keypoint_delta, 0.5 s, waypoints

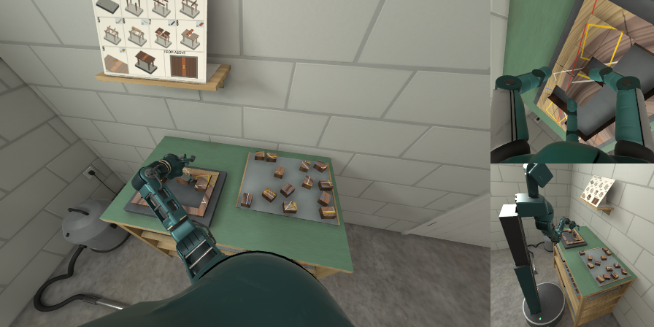R -285 603 469, 8 89 44, -19 45 -87, 66, tips 0 -46 152, 34 20 152, -34 20 153. Base. Camera 731, 0 76 66, 100 0 0

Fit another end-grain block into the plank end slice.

R500507500497506488502494511t500500500i492495498m508496498 B500500500
